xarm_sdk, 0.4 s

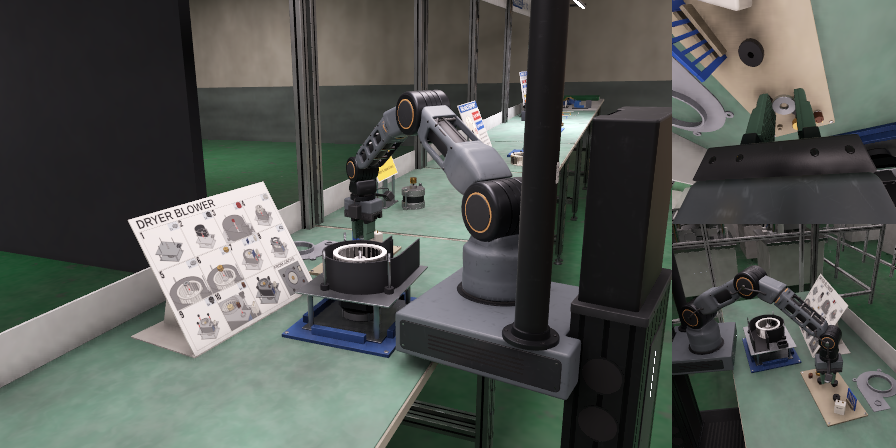R 557 -268 83, 1 -1 -100, -100 6 -1, 26. Base. Camera -334 1054 550, 58 -77 -26, -81 -59 -3
arm.set_servo_cartesian([556.7, -267.8, 82.6, -179.6, -0.3, -93.7])
arm.set_gripper_position(238)
base.move(0.0, 0.0, 0.0)

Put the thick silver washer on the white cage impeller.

arm.set_servo_cartesian([515.3, -203.4, 135.7, -179.5, 0.0, -85.0])
arm.set_gripper_position(0)
